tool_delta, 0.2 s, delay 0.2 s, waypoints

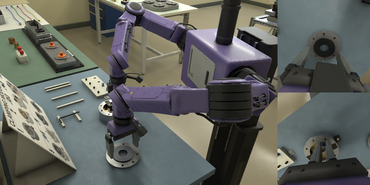R -72 624 882, 0 100 0, 25 0 -97, 17. L -41 635 640, 0 100 0, 83 1 55, 92. Base. Camera 680, 1 53 85, 100 -2 0

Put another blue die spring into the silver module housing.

R493450467500500500507 L500500499499499500500
